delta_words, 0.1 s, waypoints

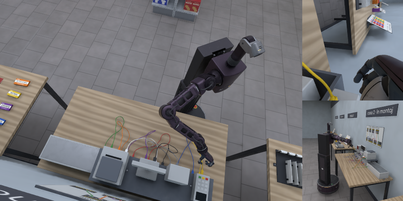R 419 1209 115, -17 69 -70, 97 -1 -25, 22, tips 14 15 90, 14 63 92, 5 36 61, -8 34 53, -18 33 48. Base. Camera 2210, 5 90 43, 100 -6 0

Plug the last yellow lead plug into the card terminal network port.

R right 17 up 36 away 53 tipaway 0 close 1t500500500i500500500m500500500r500500500l500500500 B500500500
